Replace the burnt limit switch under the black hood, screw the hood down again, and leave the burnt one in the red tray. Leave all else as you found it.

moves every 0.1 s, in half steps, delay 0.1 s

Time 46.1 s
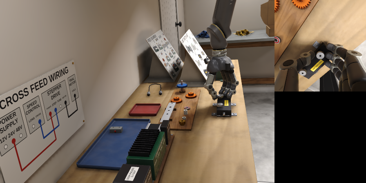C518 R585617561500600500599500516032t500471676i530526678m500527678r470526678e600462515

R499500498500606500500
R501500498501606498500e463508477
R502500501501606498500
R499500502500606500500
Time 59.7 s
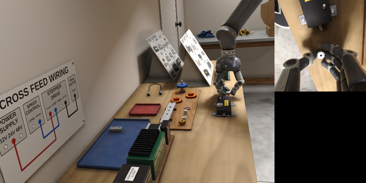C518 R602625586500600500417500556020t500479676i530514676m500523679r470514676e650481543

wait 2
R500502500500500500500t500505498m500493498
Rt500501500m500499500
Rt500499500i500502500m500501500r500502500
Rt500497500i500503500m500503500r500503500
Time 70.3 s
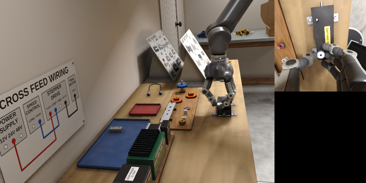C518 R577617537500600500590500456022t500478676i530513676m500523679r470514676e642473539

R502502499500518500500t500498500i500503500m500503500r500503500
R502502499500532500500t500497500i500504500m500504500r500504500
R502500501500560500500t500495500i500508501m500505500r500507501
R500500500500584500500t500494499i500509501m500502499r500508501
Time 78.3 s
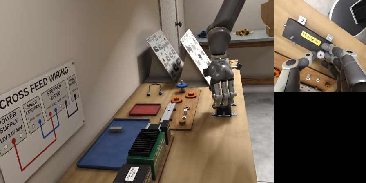C518 R577617537500600500540500408020t500479675i530512676m500522679r470515676e630464531

R501500496500400500500i500499500m500488497r500499500e554536538
R501500498500402500500e567550543
R502500499500430500500e548536528
R502500499500470500500
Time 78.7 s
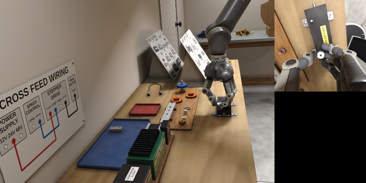C518 R577617537500600500589500454020t500479676i530511676m500522679r470514676e641472538

hold
hold
R502500499500504500500t500507498m500491498
R501500498500506500500t500502499m500498499
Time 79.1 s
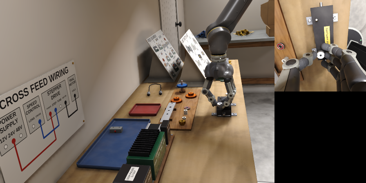C518 R577617537500600500590500456020t500478676i530511676m500522679r470514676e641472538

R501500498500514500500t500499500i500501500m500501500r500501500
R502500501500528500500t500498500i500503500m500502500r500503500
R502500501500554500500t500497500i500504500m500504500r500504500
R500500500500580500500t500496500i500506501m500505500r500506501
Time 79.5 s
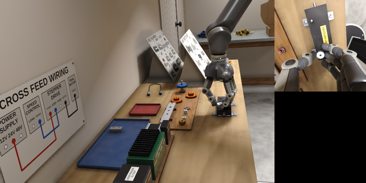C518 R577617537500600500577500436025t500476676i530514676m500524679r470516676e640472538

R501500498500594500500t500494499i500511501m500503499r500508501e463472477
R501500498500598500500t500496500i500510501r500507501e433454458
R498498499500602500500t500498500i500508501r500506501
R498498501500602500500e464478473
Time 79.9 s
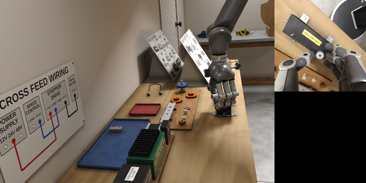C518 R577617537500600500512500401033t500471676i530524677m500527678r470524677e630464531

R501500502500602500500m500499500r500502501
R500500500500602500500
R499500498500604500500
R500500500500606500500
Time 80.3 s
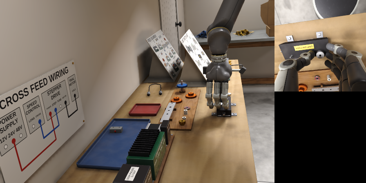C518 R577617537500600500438500422032t500471676i530526678m500526678r470526678e623461526

R500500500500606500500
R500498500500606500500
R500500500500606500500
R500500500500606500500
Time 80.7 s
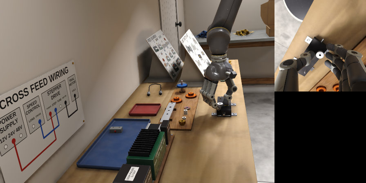C518 R577617537500600500400500492032t500471676i530526678m500526678r470526678e616459521

R500500500500606500500e476492483
R500500500500606500500
R500500500500606500500
R500500500500606500500
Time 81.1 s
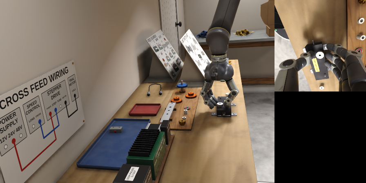C518 R577617537500600500427500568032t500471676i530526678m500526678r470526678e610457517

R500500500500606500500
R500498500500606500500
R500498500500606500500
R501500498500606500500
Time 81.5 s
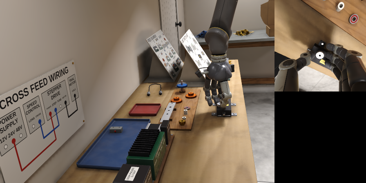C518 R577617537500600500500500600032t500471676i530526678m500526678r470526678e604456512

R501502498500606500500
R500500500500606500500
R500500500500606500500
R500500500500606500500
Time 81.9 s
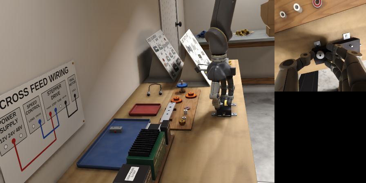C518 R577617537500600500574501568032t500471676i530526678m500526678r470526678e598456506

R500500500501606498500
R500500500501606498500e470504473
R500500500500606500500
R502500501502606501500
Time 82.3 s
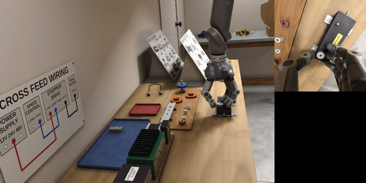C518 R577617537500600500600500492032t500471676i530526678m500526678r470526678e592457501

R500500500501606498500
R499500498501606498500
R500500500500606500500e467512470
R502500501500604500500
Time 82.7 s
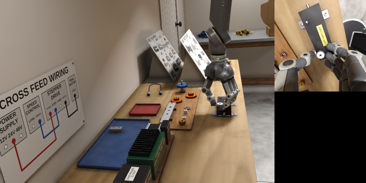C518 R577617537500600500561500421032t500471676i530526678m500526678r470526678e584459494

R502500501500574500500
R498500499500530500500
hold
hold
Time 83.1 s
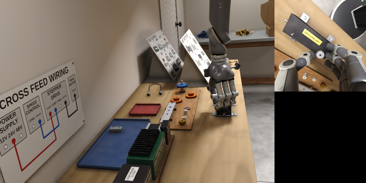C518 R577617537500600500531500405032t500471676i530526678m500526678r470526678e580461490

R500500500501496498500t500501500i500499500m500498500r500498500
R500500500501494498500t500505500i500496500m500494500r500495500
R500500500500490500500r500495500
R500500500499486502500t500505500i500496500m500494500r500495500
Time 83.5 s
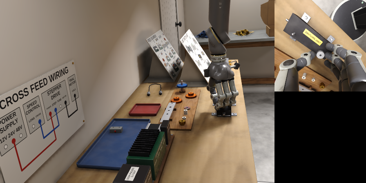C518 R577617537500600500536500407025t500474676i530523678m500523679r470523678e580461490

R500500500500480500500t500505500i500496500m500499499r500495500
R500500500500470500500t500505500i500496500
R500500500500452500500t500501500i500501500m500497499r500499500
R502500501500432500500t500505498i500500499m500494499r500499499e528488526
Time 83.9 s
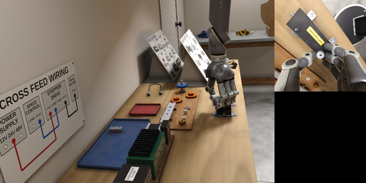C518 R577617537500600500558500418023t500477676i530520678m500523678r470518678e583460493

R501500498500414500500t500509496i500498499m500491498r500497498
R500500500500400500500t500511496i500496499r500496498
R500500500500394500500i500496499m500491497r500496499
R502500501499394502500
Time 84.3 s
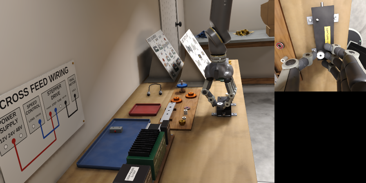C518 R577617537501600500598499478020t500478675i530517676m500522678r470515676e589458499

R502500501499394502500m500490498
R502498501500394500500i500499500m500490497
R502498501500394500500
R502500501500394500500
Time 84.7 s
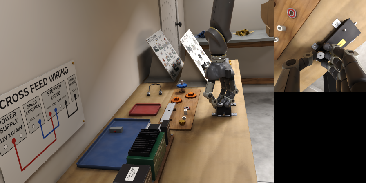C518 R577617537500600500582500557020t500478675i530516676m500522679r470513676e596456505

R501500502500392500500
R501500502500392500500e537498531
R501500502498394499500
R501500502498394501500
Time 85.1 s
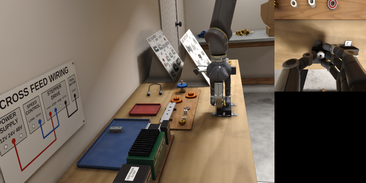C518 R577617537501600500514500599020t500478675i530516676m500522679r470513676e603456510

R499500502499394502500
R499500502500394500500
R499500502500394500500
R499500504500394500500
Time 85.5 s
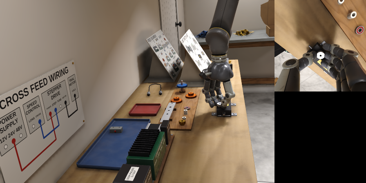C518 R578617537500600500437500577020t500478675i530516676m500522678r470513676e609457515

R499500502500394500500
R498500501500394500500
R498500501498394499500
R498500501498392499500
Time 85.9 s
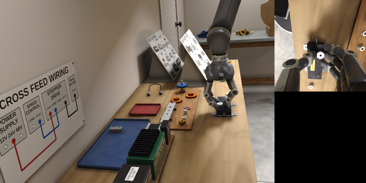C518 R578617537500600500400500506020t500478675i530516676m500522678r470513676e616458521

R498500501500392500500
R498500499500394500500
R498500499500394500500
R498500499500394500500
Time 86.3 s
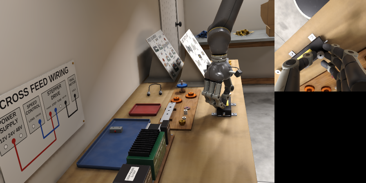C518 R578617537500600500428500431020t500478675i530516676m500522678r470513676e623461526

R498500499500396500500
R499500498500398500500e530516521
R499500498500398500500
R499500498500398500500
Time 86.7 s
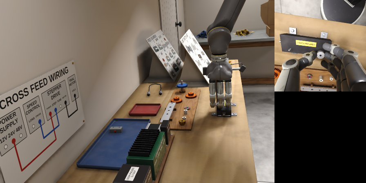C518 R577617537500600500499500400020t500478675i530516676m500522679r470513676e629464530

R499500498500400500500e526516518
R501500498500402500500e528518518
R501500498500402500500e531522521
R501500498500402500500e551538533
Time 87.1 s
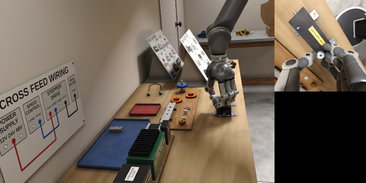C518 R577617537500600500569500428020t500478675i530516676m500522679r470513676e635468535

R501500498500422500500e555544534
R502500499500462500500
hold
R501500498
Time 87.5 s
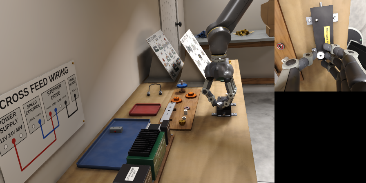C518 R577617537500600500590500457020t500478675i530516676m500522679r470513676e642473539

hold
Rt500506498m500494499
R501500498500504500500t500501500m500499500
R502500501500510500500t500499500i500501500m500501500r500501500
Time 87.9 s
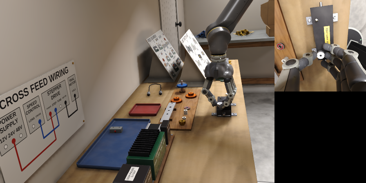C518 R577617537500600500590500455021t500478676i530516676m500523679r470513676e642473539

R502500501500518500500t500497500i500503500m500503500r500503500e504502501
R500500500500536500500t500496499i500505500m500504499r500505500
R500500500500564500500t500495500i500507501m500505500r500509501
R500500500500586500500i500507501m500502500r500509501e480482488
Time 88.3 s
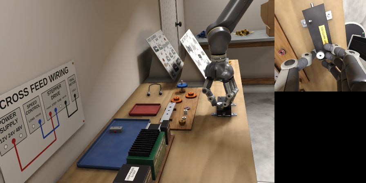C518 R577617537500600500572499431029t500474675i530520676m500526678r470518676e642473539

R501500498500596500500i500505501r500507501e450460470
R501500498500600500500i500504501r500504501e424446452
R498498499502602501500r500503501e430454454
R498498501500604500500
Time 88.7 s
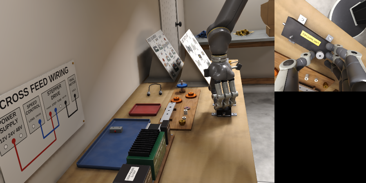C518 R577617537500600500505500400032t500472676i530526678m500527679r470525678e629464530

R501498502500606500500
R501500502500606500500
R501500498500606500500
R499500498500606500500
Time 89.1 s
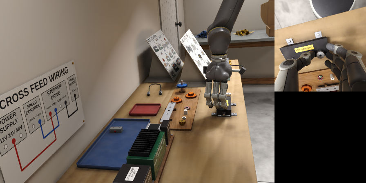C518 R577617537500600500430500428032t500472676i530526678m500527679r470526678e622460526

R500500500498606499500
R500500500498606499500
R500500500500606500500
R500498500500606500500
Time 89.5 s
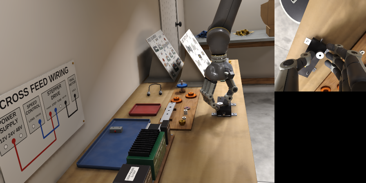C518 R577617537500600500400500502032t500472676i530526678m500527679r470526678e615458521

R500498500500608500500
R500500500500608500500
R500500500500606500500
R500500500500606500500
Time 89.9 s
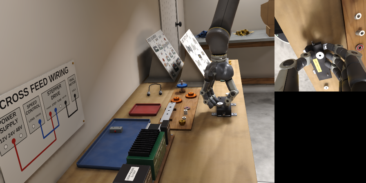C518 R577617537500600500434500575032t500472676i530526678m500527679r470526678e608457515

R501500498500606500500
R500500500500606500500
R500500500500606500500
R500500500500606500500
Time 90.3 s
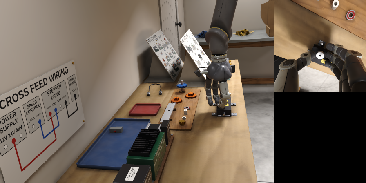C518 R577617537500600500511500599032t500472676i530526678m500527679r470526678e602456510

R500500500500606500500e477500479
R500500500500606500500
R502500501500606500500
R500500500501606498500
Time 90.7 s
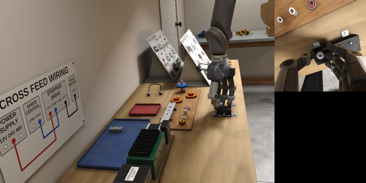C518 R577617537499600500581500559032t500472676i530526678m500527679r470526678e596456505

R500500500501604498500
R498500499500606500500
R500500500500606500500e472506475
R502500499500606500500
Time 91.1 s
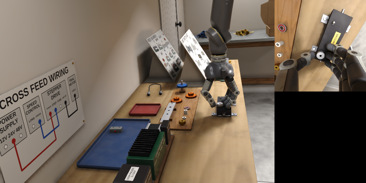C518 R577617537500600500598500481032t500472676i530526678m500527679r470526678e589458499

R501500498500606500500
R500500500501606498500
R499500502501606498500
R500500500500592500500e470514473
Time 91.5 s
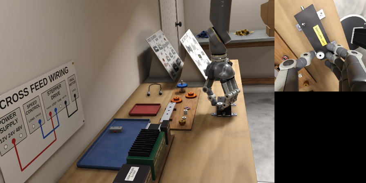C518 R577617537500600500553500415032t500472676i530526678m500527679r470526678e581461491

R500500500500550500500
R502500501500514500500
hold
hold
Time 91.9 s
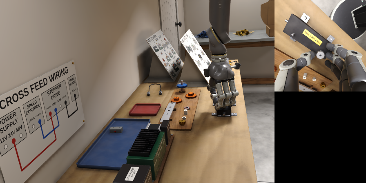C518 R577617537500600500532500405032t500472676i530526678m500527679r470526678e579461490

R500500500501496498500t500505500i500496500m500494499r500495500
R500500500500494500500
R500500500500492500500t500505500i500496500m500494499r500495500
R502500501500488500500t500505500i500496500m500499500r500495500
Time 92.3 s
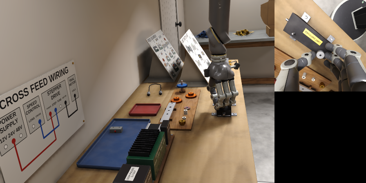C518 R577617537500600500535500406024t500476676i530523678m500523678r470522678e579461490

R500500500500478500500t500501500i500496500r500496500
R500500500500468500500i500501500r500500499
R501500498500452500500t500505498i500500499m500497499r500499499
R500500500500434500500t500509497i500498499m500495499r500497499
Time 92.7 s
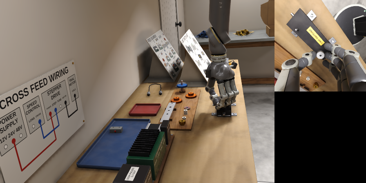C518 R578617537500600500558500418023t500477676i530521678m500523678r470519677e582460492

R500500500500414500500t500512496i500496499m500493498r500496499
R501500498500400500500i500496499
R501498498500394500500i500497499m500492497r500497499e540486534
R502498499500392500500m500491498
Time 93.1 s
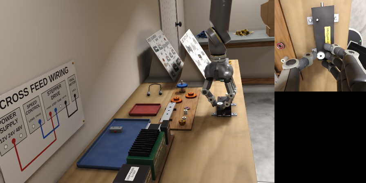C518 R577617537501600500598500478021t500479675i530517676m500523678r470515676e588458498

R502500499499392502500i500498500
R502500499498394499500
R504498501500394500500r500499500
R504498501500394500500t500510496m500491497
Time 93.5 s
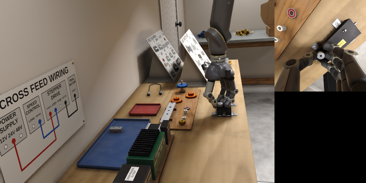C518 R577617537500600500582499557020t500479675i530515676m500523679r470514676e595456504

R504498501500394500500
R501500502500392500500
R501500502498392499500
R501498502498394499500
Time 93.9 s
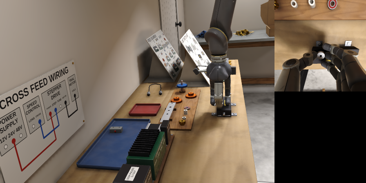C518 R577617536500600500514500599020t500479675i530515676m500523678r470513676e601456509

R501498504499394502500m500490497
R501500504499394502500
R501500504500394500500
R499498504500392500500e536506529
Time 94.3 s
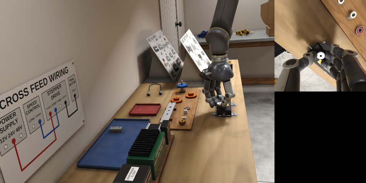C518 R578617536500600500437500578020t500479675i530515676m500523678r470513676e607456514

R499498504500392500500
R499500504500394500500
R497500503500394500500
R497498503500394500500
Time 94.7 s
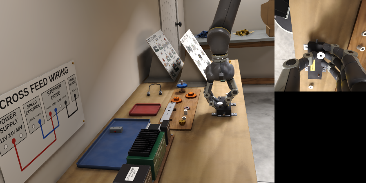C518 R578617537500600500400500506020t500479675i530515676m500523678r470513676e615458520

R496498501500392500500
R496500501500392500500
R496500501500392500500
R496498499500394500500
